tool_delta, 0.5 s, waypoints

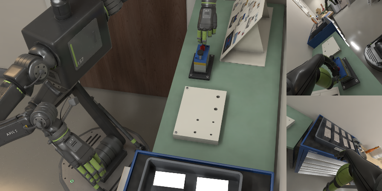R -279 1098 705, 0 100 0, 82 0 -57, 96, tips 15 -12 123, 21 106 124, 4 106 125, -13 107 122, -28 104 102. L 140 1170 1344, 1 100 0, 21 -1 98, 16, tips 15 -32 124, 24 -61 125, 5 -64 125, -10 -43 56, -22 -42 51. Base. Camera 1302, -7 74 66, 100 10 0

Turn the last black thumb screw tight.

R500500500500499500500 L498500500501500625486t502475491i497515495m500514495r500500500l500500500 B500500500
